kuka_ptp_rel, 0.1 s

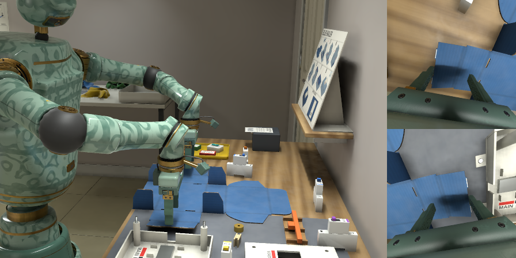R joints 89 42 -95 98 109 -91 83, 507 -198 45, -1 5 -100, 1 -100 -5, 80. L joints 85 43 -90 99 107 -95 86, 503 200 45, 0 -5 -100, 1 -100 5, 80. Torso joints 270. Base. Camera 679 -1213 533, -11 96 -25, 99 12 1

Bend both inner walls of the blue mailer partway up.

R: PTP_REL {A1 -0.95, A2 0.24, A3 0.01, A4 -0.69, A5 -0.97, A6 0.80, A7 -1.09}
L: PTP_REL {A1 -1.04, A2 0.32, A3 0.03, A4 -0.66, A5 -1.03, A6 0.99, A7 -1.27}
